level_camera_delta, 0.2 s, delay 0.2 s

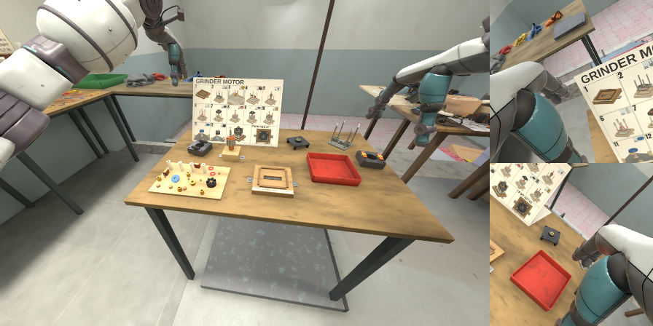R 357 165 364, 0 100 0, -8 0 100, 119, tips 21 -14 152, 30 130 154, 6 130 155. L -268 134 742, 0 100 0, 8 0 -100, 119, tips 22 14 152, 30 -130 154, 6 -130 154. Base. Head 4 38. Camera 419, 0 61 79, 100 0 0

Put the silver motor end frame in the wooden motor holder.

R515517545500493500500t500500500 B500500500
